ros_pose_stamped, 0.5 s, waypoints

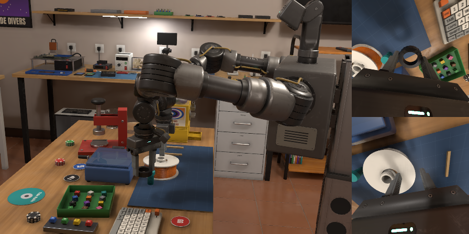R 551 34 75, 0 0 -100, 28 -96 0, 49. L 510 289 104, 0 0 -100, 43 90 0, 57. Camera -10 1337 643, 35 -89 -29, -93 -37 3
right_pose: {position: {x: 0.5508, y: 0.0341, z: 0.0754}, orientation: {x: -0.990, y: -0.143, z: 0.002, w: 0.001}}
right_gripper: {position: 0.0487}
left_pose: {position: {x: 0.5099, y: 0.2885, z: 0.1044}, orientation: {x: 0.218, y: 0.976, z: 0.001, w: 0.001}}
left_gripper: {position: 0.0572}

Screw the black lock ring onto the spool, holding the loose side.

right_pose: {position: {x: 0.5658, y: -0.0135, z: 0.0594}, orientation: {x: -0.990, y: -0.143, z: 0.002, w: 0.002}}
left_pose: {position: {x: 0.5098, y: 0.2883, z: 0.1055}, orientation: {x: 0.218, y: 0.976, z: 0.002, w: 0.001}}
left_gripper: {position: 0.0467}
